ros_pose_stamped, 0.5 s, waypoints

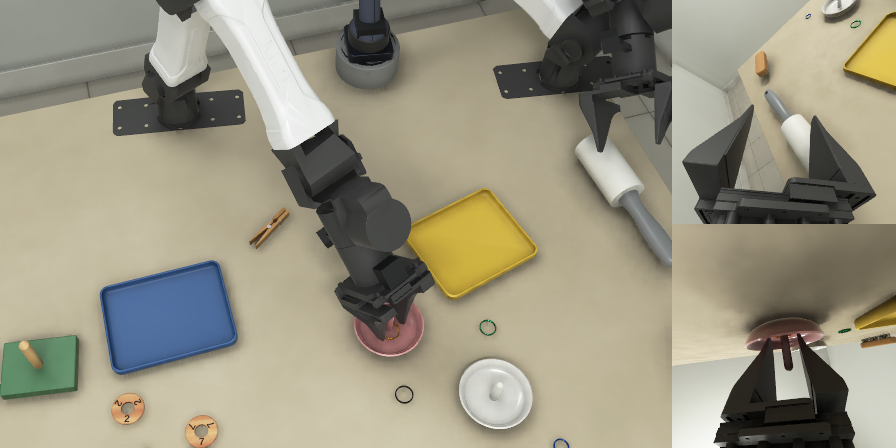R 460 -45 18, 58 38 -72, -54 84 1, 33. L 278 304 115, 88 -6 -48, -38 -70 -60, 75. Camera 882 -189 961, -52 9 -85, 14 99 2
right_pose: {position: {x: 0.4599, y: -0.0453, z: 0.0183}, orientation: {x: -0.258, y: 0.890, z: 0.110, w: 0.359}}
right_gripper: {position: 0.0329}
left_pose: {position: {x: 0.2778, y: 0.3039, z: 0.1145}, orientation: {x: -0.787, y: 0.345, z: -0.481, w: 0.173}}
left_gripper: {position: 0.0750}

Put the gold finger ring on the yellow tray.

right_pose: {position: {x: 0.4613, y: -0.0444, z: 0.0183}, orientation: {x: -0.258, y: 0.890, z: 0.110, w: 0.359}}
right_gripper: {position: 0.0127}
